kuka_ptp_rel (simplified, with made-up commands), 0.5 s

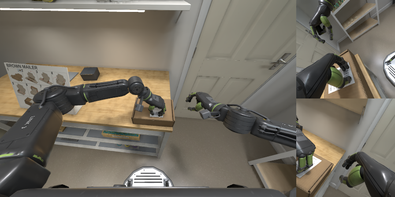R joints 70 82 -88 142 14 -48 93, 427 -220 1016, 38 28 -88, 92 -1 39, 26, tips 15 26 125, 23 67 125, 7 67 125, -10 40 66, -21 39 60. L joints 78 24 -87 100 88 -55 -17, 414 -47 947, 0 3 -100, -1 100 3, 23, tips 15 -28 125, 24 -66 125, 6 -66 125, -10 -40 66, -22 -39 59. Torso joints 456. Base. Head 0 48. Camera 101 -2 1424, 67 0 -74, 0 -100 0

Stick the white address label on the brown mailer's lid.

R: PTP_REL {A1 0.01, A2 -0.10, A3 -0.01, A4 -0.23, A5 0.10, A6 0.12, A7 -0.07}
R: GRIP(26.1)
L: PTP_REL {A1 -0.40, A2 -1.32, A3 0.85, A4 -4.52, A5 1.91, A6 -0.72, A7 -3.90}
L: GRIP(49.8)
L: SET_index({index_x -0.5, index_y -5.0, index_z -0.8})
L: SET_middle({middle_x -0.2, middle_y -4.2, middle_z -0.3})
